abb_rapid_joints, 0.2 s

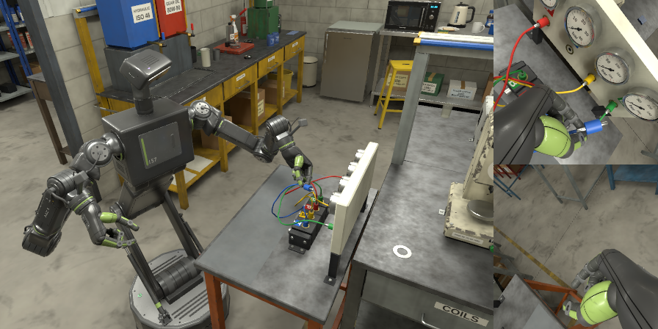R joints 27 53 15 127 70 -99 105, 442 -299 285, 39 77 -51, 64 -62 -44, 10, tips 15 29 125, 15 65 125, 7 43 74, -10 40 66, -21 39 59. L joints 51 34 -18 106 37 -102 128, 590 243 248, 61 -61 -50, -28 -76 58, 0, tips 15 -36 124, 17 -55 125, 7 -44 67, -10 -41 59, -21 -41 54. Torso joints 401. Base. Camera 1182 -529 947, -63 56 -54, 68 74 -3
T_ROB_R: MoveAbsJ [27.1,53.1,14.8,127.2,70.0,-98.8,105.2], vmax, fine, tool0;
T_ROB_R: g_MoveTo 9.8;
T_ROB_R: Set_thumb [15.3,29.1,124.7];
T_ROB_R: Set_index [15.0,64.6,125.3];
T_ROB_R: Set_middle [6.7,43.3,74.0];
T_ROB_R: Set_ring [-9.6,40.4,65.6];
T_ROB_R: Set_little [-21.4,39.4,59.1];
T_ROB_L: MoveAbsJ [51.0,33.6,-18.4,106.4,37.4,-102.2,127.8], vmax, fine, tool0;
T_ROB_L: g_MoveTo 0.0;
T_ROB_L: Set_thumb [15.4,-35.6,124.2];
T_ROB_L: Set_index [16.6,-55.3,125.4];
T_ROB_L: Set_middle [6.6,-44.0,66.5];
T_ROB_L: Set_ring [-9.7,-41.0,59.4];
T_ROB_L: Set_little [-21.2,-40.5,53.9];
Set_torso [401.5];
Set_base [0.0,0.0,0.0];

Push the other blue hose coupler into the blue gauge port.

T_ROB_R: MoveAbsJ [27.0,53.1,14.8,127.2,69.9,-98.8,105.2], vmax, fine, tool0;
T_ROB_R: g_MoveTo 9.3;
T_ROB_R: Set_thumb [15.4,29.2,124.7];
T_ROB_R: Set_index [14.8,64.4,125.2];
T_ROB_R: Set_middle [6.6,43.4,74.2];
T_ROB_R: Set_ring [-9.7,40.6,65.6];
T_ROB_R: Set_little [-21.3,39.5,59.2];
T_ROB_L: MoveAbsJ [49.8,36.7,-12.0,102.5,40.0,-103.6,130.7], vmax, fine, tool0;
T_ROB_L: Set_thumb [16.2,-40.0,122.7];
T_ROB_L: Set_index [17.3,-50.4,123.8];
T_ROB_L: Set_middle [6.3,-43.9,66.9];
T_ROB_L: Set_ring [-9.8,-40.7,59.3];
T_ROB_L: Set_little [-20.8,-40.6,53.9];
Set_base [0.1,0.0,0.0];
